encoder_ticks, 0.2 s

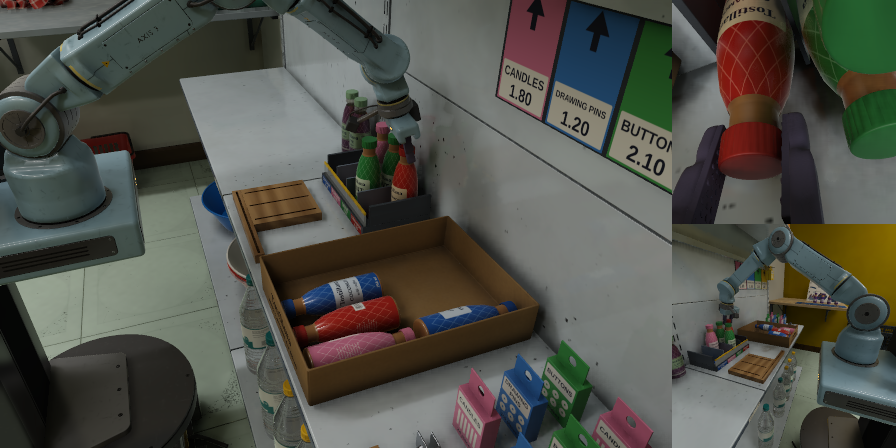R joints 14 53 14 78 -32 42 8, 724 -75 163, 27 -5 -96, 17 99 -1, 31. Torso joints 435. Camera 232 -980 641, 29 79 -54, 94 -35 -1
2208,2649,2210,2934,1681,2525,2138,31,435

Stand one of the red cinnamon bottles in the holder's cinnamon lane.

2207,2651,2210,2934,1681,2522,2140,42,435
